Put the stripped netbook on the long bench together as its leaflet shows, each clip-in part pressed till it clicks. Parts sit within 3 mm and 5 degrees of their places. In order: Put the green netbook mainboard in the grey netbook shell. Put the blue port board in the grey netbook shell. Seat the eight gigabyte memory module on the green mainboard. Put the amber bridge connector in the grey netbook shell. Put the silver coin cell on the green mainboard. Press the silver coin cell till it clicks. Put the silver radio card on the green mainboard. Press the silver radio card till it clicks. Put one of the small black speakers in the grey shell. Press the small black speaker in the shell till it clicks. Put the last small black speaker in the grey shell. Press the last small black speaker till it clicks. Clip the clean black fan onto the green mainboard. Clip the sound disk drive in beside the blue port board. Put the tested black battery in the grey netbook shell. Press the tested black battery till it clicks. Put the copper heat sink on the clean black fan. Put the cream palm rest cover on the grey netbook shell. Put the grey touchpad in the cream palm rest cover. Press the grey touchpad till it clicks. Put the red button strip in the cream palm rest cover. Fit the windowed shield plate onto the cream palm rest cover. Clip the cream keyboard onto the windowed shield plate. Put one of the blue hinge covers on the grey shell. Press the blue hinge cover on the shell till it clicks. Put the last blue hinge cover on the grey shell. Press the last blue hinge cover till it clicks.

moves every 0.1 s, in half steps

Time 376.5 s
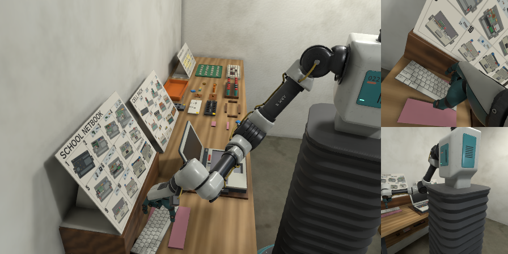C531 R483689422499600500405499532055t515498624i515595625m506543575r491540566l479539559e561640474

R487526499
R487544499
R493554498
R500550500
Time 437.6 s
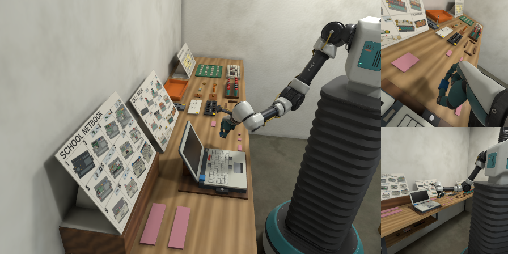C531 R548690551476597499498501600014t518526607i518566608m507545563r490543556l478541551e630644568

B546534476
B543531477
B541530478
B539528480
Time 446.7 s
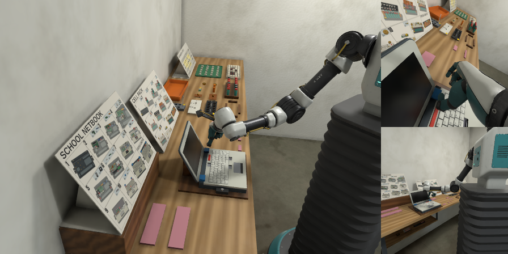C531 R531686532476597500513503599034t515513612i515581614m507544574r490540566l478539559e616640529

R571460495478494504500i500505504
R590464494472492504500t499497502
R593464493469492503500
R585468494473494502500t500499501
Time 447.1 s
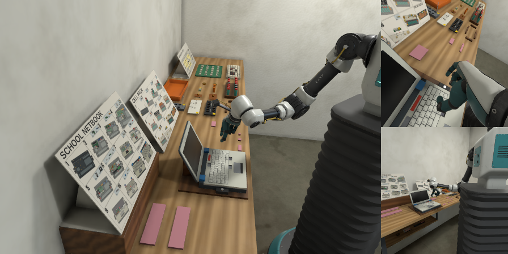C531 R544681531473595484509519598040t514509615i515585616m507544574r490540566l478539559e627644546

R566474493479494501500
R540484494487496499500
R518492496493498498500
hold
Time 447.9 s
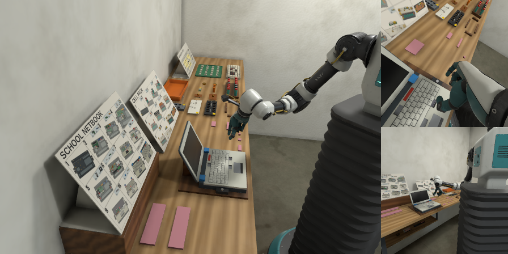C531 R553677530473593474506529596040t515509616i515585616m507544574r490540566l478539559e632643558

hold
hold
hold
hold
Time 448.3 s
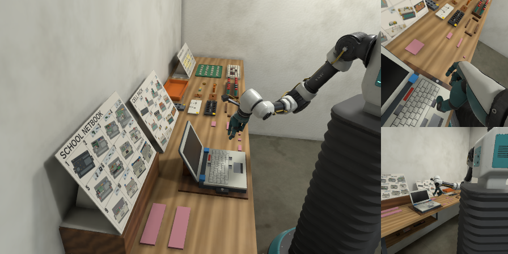C531 R553677530473593474506529596040t515509616i515585616m507544574r490540566l478539559e632643558

done
